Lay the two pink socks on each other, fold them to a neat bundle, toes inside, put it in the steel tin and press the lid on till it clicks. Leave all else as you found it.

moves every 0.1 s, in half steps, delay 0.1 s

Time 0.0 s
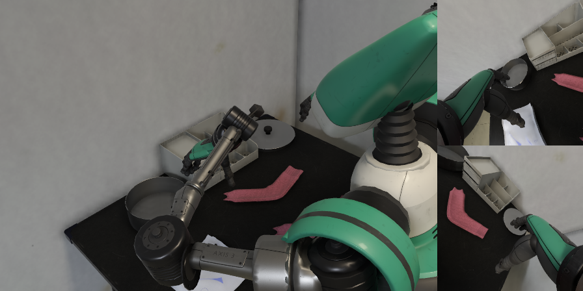C535 R565689545501600500418501557096t515488623i521606624m504606625r487607622l472604602e631583493 L484680479499600501582501442096t515512623i521394624m504394625r487393622l472396602e469649388

hold
R498500500
R492498500502498502500
R480498499504494506500
R464496500507490512500
R450494501511488515500
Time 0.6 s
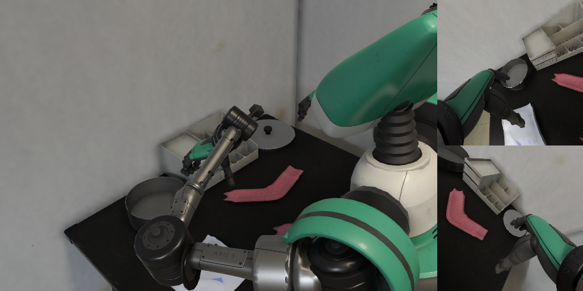C535 R563689545499600501417498555096t515488623i521606624m504606625r487607622l472604602e631584494 L484680479499600501582501442096t515512623i521394624m504394625r487393622l472396602e469649388

R440490503515486519500
R430486502517484523500
R422478504521484527500e520548533
R418474508525488527500e522558537
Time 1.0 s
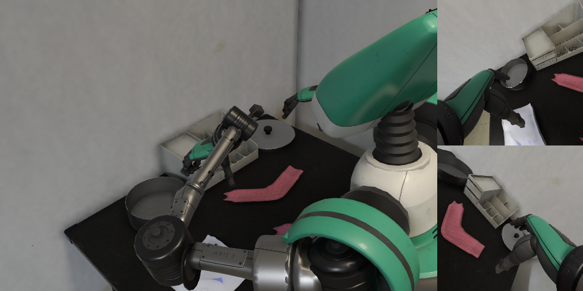C535 R548687546483598512413479544096t515488623i521606624m504606625r487607622l472604602e633592500 L484680479500600501582501442096t515512623i521394624m504394625r487393622l472396602e469649388

R419468512527492527500e520564539
R421462514529496527500e516572539
R427458518531500524500e514576537
R437458523533508520500e512582535
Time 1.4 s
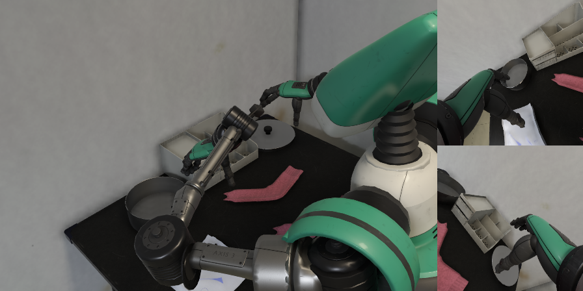C535 R532680549466590527416458534096t515488623i521606624m504606625r487607622l472604602e636602506 L484680479499600501582501442096t515512623i521394624m504394625r487393622l472396602e469649388

R449458527531514514500e506590534
R463464528526518509500e507594528
R475472527522520501500e501594524
R485484525516522493500e491598522
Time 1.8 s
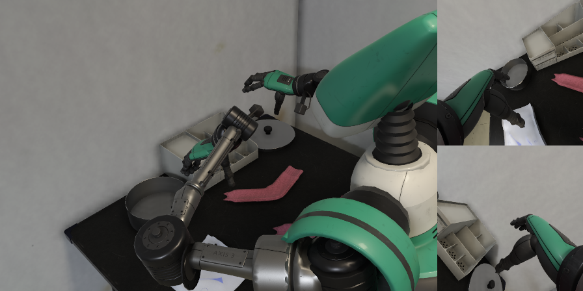C535 R520671556461577551424442530096t515488623i521606624m504606625r487607622l472604602e637625514 L484681479500600501582501442096t515512623i521394624m504394625r487393622l472396602e469649388

R497496520509522486500e487598515
R507510514501518478500e486600509
R512520505495512472500e480600503
R514522503486510471500e472596499 L500496500
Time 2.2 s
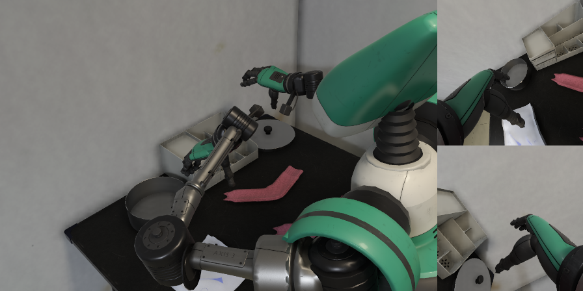C535 R520670559475578558423448537096t515488623i521606624m504606625r487607622l472604602e636640517 L484681479500600501582501442096t515512623i521394624m504394625r487393622l472396602e469649388

R516530505477510473500e466600494
R510530505469506480500e454592492
R502534496463500484500e447582491
R493534482461494486500e441572491
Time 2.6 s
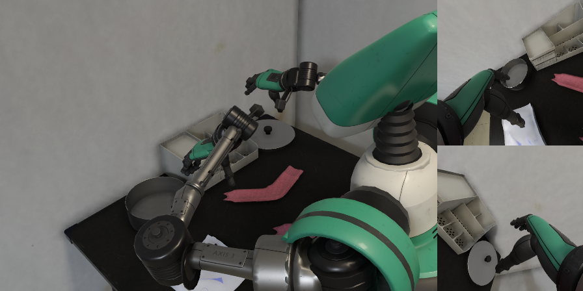C535 R523676560493588546418469548096t515488623i521606624m504606625r487607622l472604602e629660516 L484680479499600501582501442096t515512623i521394624m504394625r487393622l472396602e469649388

R484530469461486488500e439562489
R480524459465480490500e439552487
R478516455470476492500e443542487
R480512455474476493500e449534489
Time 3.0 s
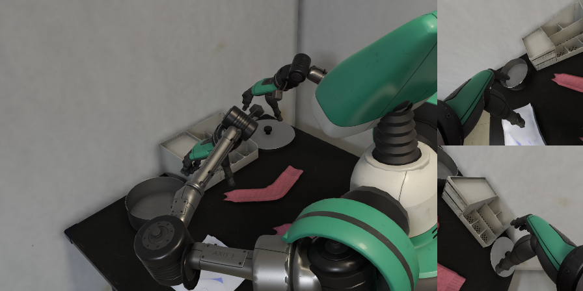C535 R520682554499598520412490546096t515488623i521606624m504606625r487607622l472604602e616674513 L484680479499600501582501442096t515512623i521394624m504394625r487393622l472396602e469649388

R480508459478476497500e457526490
R482504467482480499500e463520490
R487500475486484501500e472514491
R493500482492490500500e482508495
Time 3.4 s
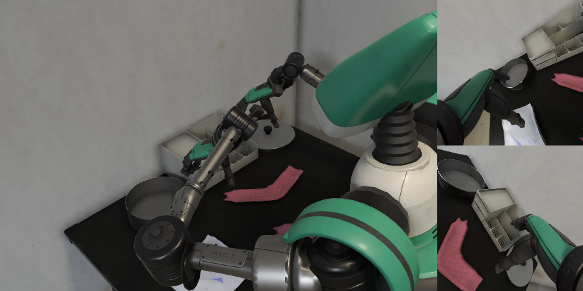C535 R516684545500600504405499531096t515488623i521606624m504606625r487607622l472604602e607680511 L484680479500600501582501442096t515512623i521394624m504394625r487393622l472396602e469649388

R497500490496494500500
hold
hold
hold
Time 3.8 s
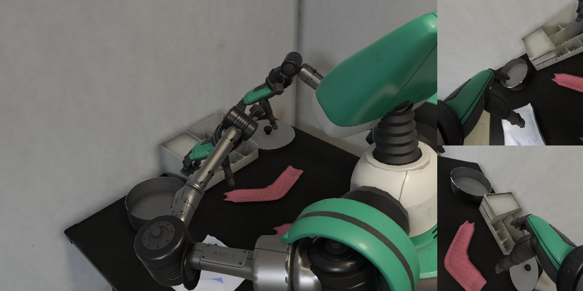C535 R515684542500600500403500525096t515488623i521606624m504606625r487607622l472604602e604681511 L484680479500600501582501442096t515512623i521394624m504394625r487393622l472396602e469649388

B498499496
B491496485
B480492469
B470488453
B463485441
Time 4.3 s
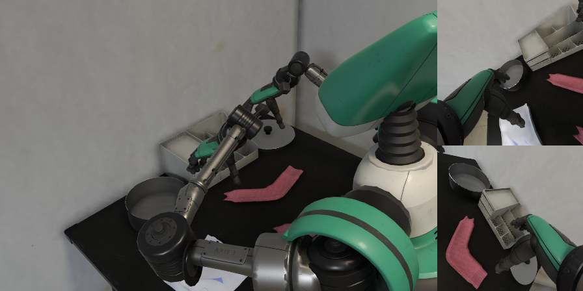C535 R524685544501600500405501530096t515488623i521606624m504606625r487607622l472604602e613681509 L490681483500600501579500439096t515512623i521394624m504394625r487393622l472396602e473649392

B458483433
B455482429
B456483430
B460485435
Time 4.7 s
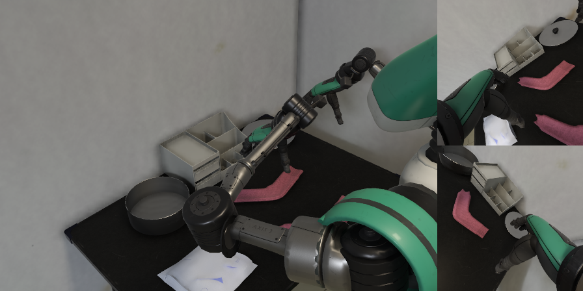C535 R578684547500600500413500550096t515488623i521606624m504606625r487607622l472604602e661681491 L532680494500600501564501423096t515512623i521394624m504394625r487393622l472396602e496649411

B465487444
B473489457
B483493473
hold
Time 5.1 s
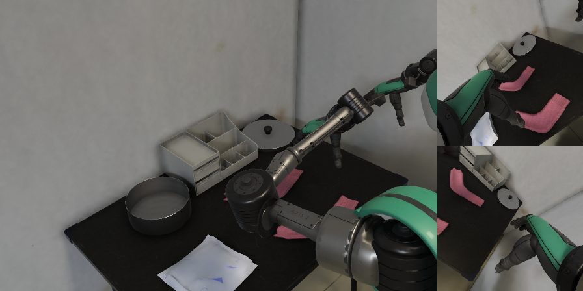C535 R612684542499600500421499561096t515488623i521606624m504606625r487607622l472604602e681681478 L559680495499600501553501415096t515512623i521394624m504394625r487393622l472396602e509649417

hold
hold
hold
hold
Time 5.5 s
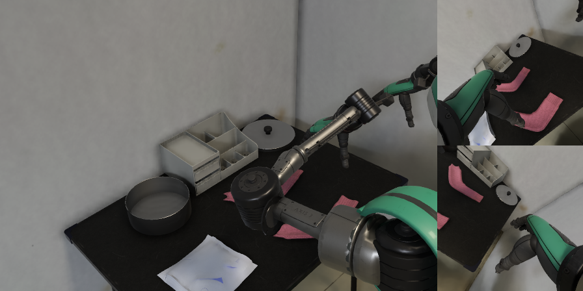C535 R615684541500600500422500563096t515488623i521606624m504606625r487607622l472604602e684681476 L561681496500600501551501414096t515512623i521394624m504394625r487393622l472396602e511649418

hold
hold
hold
R498500500
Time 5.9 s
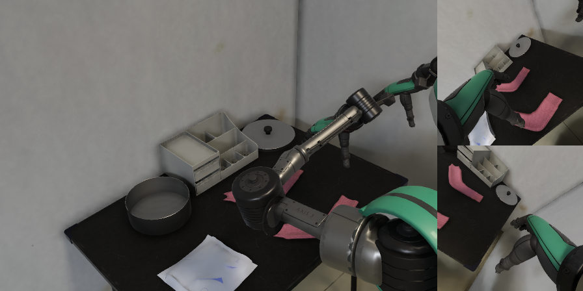C535 R616684541500600500422500563096t515488623i521606624m504606625r487607622l472604602e684681476 L562680496500600501551501414096t515512623i521394624m504394625r487393622l472396602e511649418

hold
hold
hold
Li501500500r500511501l500502501
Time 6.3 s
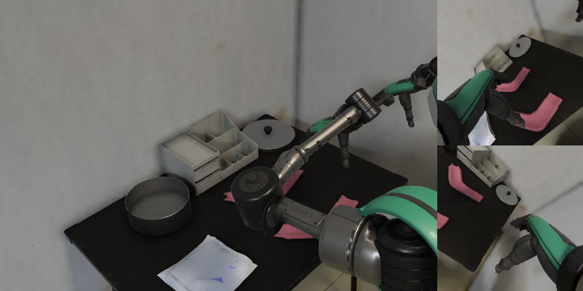C535 R616684541500600500422500563096t515488623i521606624m504606625r487607622l472604602e684681476 L562680496500600501551501414096t515512623i521394624m504394625r487393622l472396602e511649418

Li502500500m501500500r500542494l502524507
Li502500500m502500500r502564467l506554496
Lr503551448l507561468
Lr502524456l504538454
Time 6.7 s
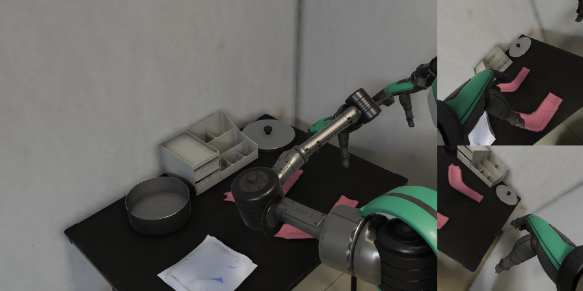C535 R615684541500600500422500563096t515488623i521606624m504606625r487607622l472604602e684681476 L562680496500600501551501414096t515512623i523394624m505394625r488450603l476437606e511649418

Lr501504479l502512463
Ll500500483
Lr500499495l501500494
hold
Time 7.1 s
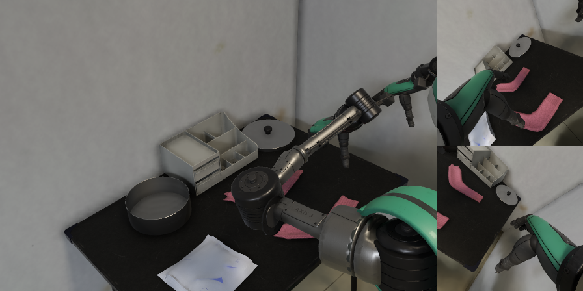C535 R615684541500600500422500563096t515488623i521606624m504606625r487607622l472604602e684681476 L562680496500600501551501414096t515512623i523394624m506394625r490461569l479462560e511649418

Ri501500500r500489501l500498501 Lr500500498
Ri502500500m501500500r500458494l502476507 Lr500500499
Ri502500500m502500500r502437467l506446496
Rm502500500r503449447l507439468
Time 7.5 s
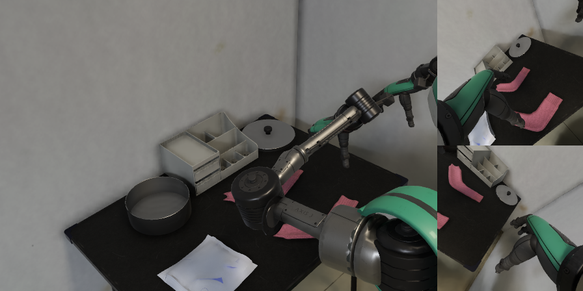C535 R615684541500600500422500563096t515488623i522605624m504606625r487578620l473590608e684681476 L562680496500600501551501414096t515512623i523394624m506394625r490460567l479461559e511649418

Rr502476456l504462454
Rr501496479l502488463
Rl500500483
Ri501498501r500501495l501500494 Li501502501
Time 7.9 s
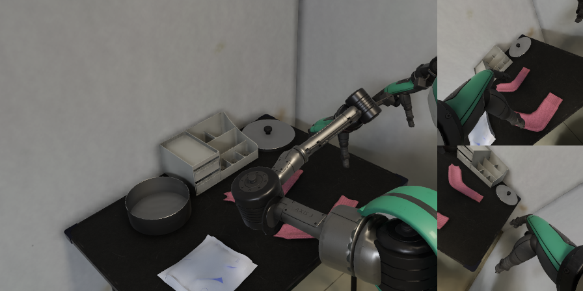C535 R615684541500600500422500563096t515488623i523606624m506606625r490539570l478539563e684681476 L562680496500600501551501414096t515512623i523394624m506394625r490460566l479461559e511649418

R486506501t500506501i501491501m500494500 L488506505500502500500t500494501i501509501m500506500
R462514502t500511501i500486501m500488500 L469514512500506500500t500489501i500514501m500512500
R434524501500498500500t500511501i500488500m500488500 L447526521500512500500t500489501i500512500m500512500
R414532502t500513500i500490500m500488500 L429534530500514500500t500488500i500510500m500512500
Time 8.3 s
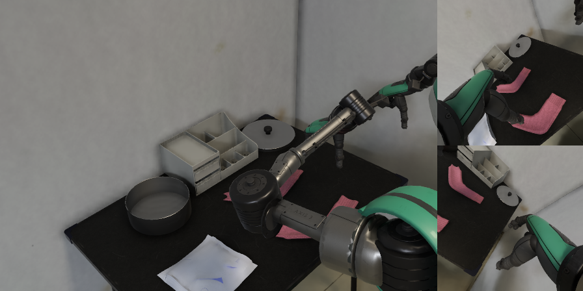C535 R611686542500600500422500563085t515496624i524594626m506598625r490540566l479539559e682681476 L558682498500600501549501413085t515504624i524406626m506402625r490460566l479461559e510649417

R404538503502496500500t500513500i500489500m500488500 L422538534500516500500t500487500i500511500m500512500
R402538503t500513500i500488500m500488500 L422538534502516500500t500487500i500512500m500512500
R402538501t500513500i500489500m500488500 L422538532502518500500t500487500i500511500m500512500
R402538501502498502500t500504500i500499500m500498500 L422538532502518500500t500496500i500501500m500502500e485504477
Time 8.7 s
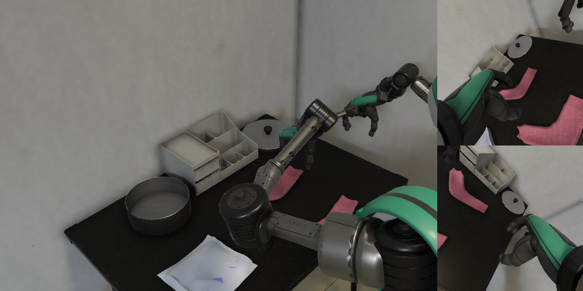C535 R591694543500600500421500561056t515511624i524580626m506583625r490540566l479539559e670683479 L541690505500600501538501408056t515489624i524420626m506417625r490460566l479461559e505652411

R402538501502496502500t501516498i499493499m500493498r500500498l500501498 L420538532502516500500t501484498i499507499m500507498r500500498l500499498
R402538503t500501500i500498500m500496500r500499500l500501500 L422538534502516500500t500499500i500502500m500504500r500500499l500499500
R402540501500498500500t500502500m500498500r500500501 L422538534502516500500t500499500i500502500m500501500l500500501
R402540501500496500500t501513498i500492499m500492499r500500499l500500499 L422538534502516500500t500488498i500508499m500507499r500500499l501500500
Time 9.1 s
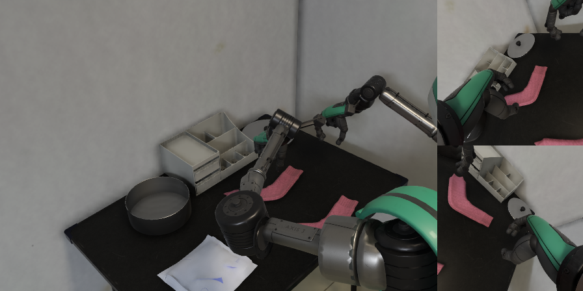C535 R570702544500600500420499560040t515521624i523575625m506576625r490540566l479539559e655683481 L525699512500600501526501403040t516480624i523425625m506424625r490460565l479461558e503654407

R404538501t500499500i501500500m500499500r500501500l500500501 L422538534502516500500t500501500i501500500m500501500r500500501l500500501
R404538501502498502500i500502500 L422538534502518500500i500499500
R406538501502498502500r500500501 L426536532502516500500
R410538501502496502500 L428534532502516500500i500498500
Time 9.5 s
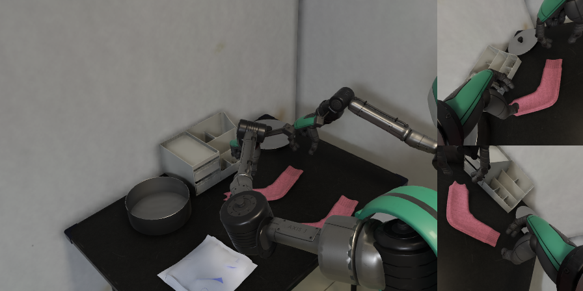C535 R547711545499600500418499558040t515520624i524575625m506575625r490541566l478539560e633678480 L506708520500600501513501401040t515481624i524426625m506425625r490460566l479461560e507656411

R426530500 L441528527502512500500
R450520499 L461520518500508500500
R474510499 L480510509500506502500
R490504501
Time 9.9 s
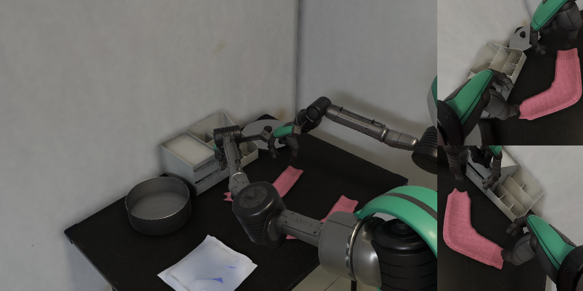C535 R536716545499600501418499557041t515519624i524575625m506575625r490540566l478539560e623672479 L497712524501600501506501400042t515482624i524425625m506425625r490460566l479461560e512657417

R498500500
hold
hold
R506508504 L502516500
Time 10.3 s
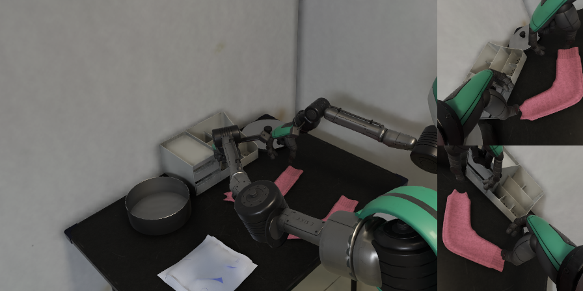C535 R535716545499600501418498557042t515519624i524575625m506575625r490540566l478539560e622671479 L497712525500600502505502400042t515482624i524425625m506425625r490460566l479461560e513657417

R514524509500502500500 L502542500
R517536511 L504558500500502500500
R517536511500504500500 L504560500
R512534505 L502550502500502500500
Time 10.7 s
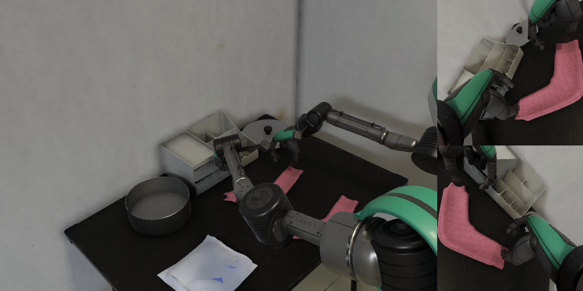C535 R538721547499600501419498558042t515519624i524575625m506575625r490540566l478539560e622672479 L497721525500600502504502400042t515482624i524425625m506425625r490460566l479461560e515660419

R506530502 L502538500
R502526500 L502528500
R500524500 L500528500
R500520498 L500522500
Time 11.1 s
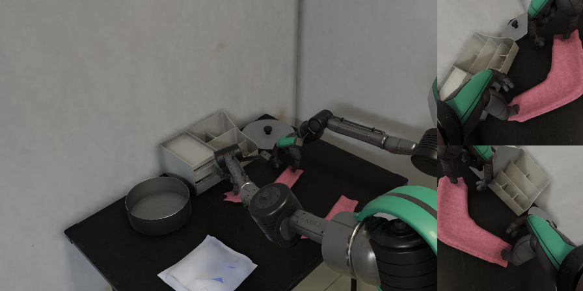C535 R539728548499600501419498559042t515519624i524575625m506575625r490540566l478539560e622673478 L497729525500600501504501400042t515482624i524425625m506425625r490460566l479461560e520662422

hold
hold
hold
R500508500t501503501i500497500m500497500 L498506500t501497500i500503500m500503500
R500510500t501504500i500495500m500496500 L498508500t500495500i500505500m500504500
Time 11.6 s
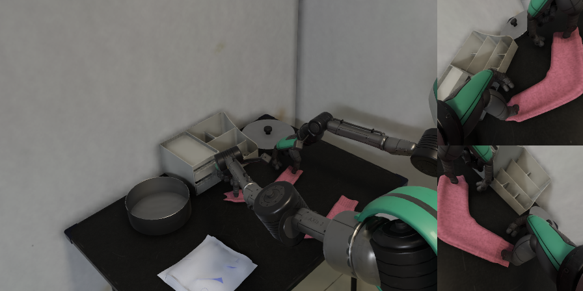C535 R539729548499600501419498559041t514519624i524575625m506575625r490540566l478539560e621672478 L497731525500600501504501400042t515482624i524425625m506425625r490460566l479461560e522662423

Rt501505500i500495500m500496500 Lm500504500
Rt501505500i500495500m500496500 Li500505500m500504500
R500510502i500495500m500496500 Lt500496500i500505500m500504500
Ri500495500m500496500 Li500505500m500504500
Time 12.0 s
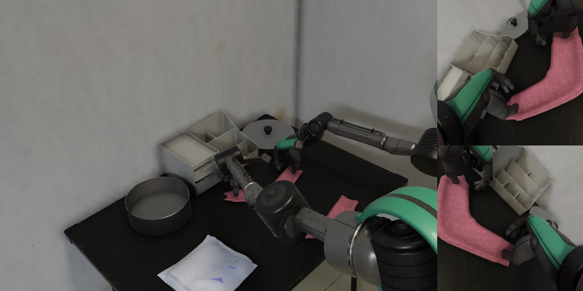C535 R539729548499600501419498559033t514521624i524568625m506569625r490540566l478539560e621672477 L497731525500600501504501400033t515480624i524432625m506431625r490460566l479461560e523662424

Rt501505500i500495500m500496500 Lt500496500i500505500m500504500
Rt501506500i500495500m500496500 L500508500502500500500t500496500i500505500m500504500
Ri500495500m500496500 Lt500495500i500505500m501504500
Rt500506500i500495500m500496500 Lt501495500i500505500m501504500
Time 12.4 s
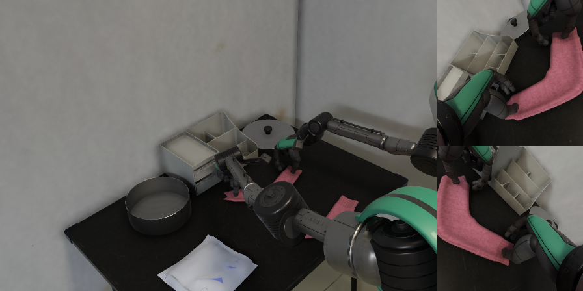C535 R539728548499600501419498559025t515523625i524562625m506564625r490540566l478539560e621672478 L497731525500600502504502400026t514478624i524438625m506436625r490460566l479461560e522663423

Rt500506500i500495500m500496500 Lt501495500i500505500m500504500
Rt501507500i500495500m500496500 Lt501494500i500505500m500504500
Rt501507500i500495500m500496501 Lt501494500i500505500m500505500
Rt501508499i500494500m500496500 Lt501494500i500505500m500504500
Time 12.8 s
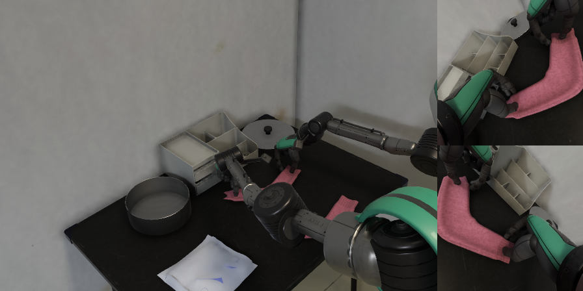C535 R539728548499600501419498559016t514527625i524557626m506560625r490540566l478539560e621672478 L497730525500600502504502400018t514475624i524443625m506440625r490460566l479461560e522663423

Rt500508499i500494500m500495500 Lt501494500i500505500m500505500
Rt500508499i500494499m500494499 Lt501493500i500506500m500505500
Ri500494499m500495500 Lt500493500i500506499m500505500
Rt500505500m500495500 Lt500493500m500505500
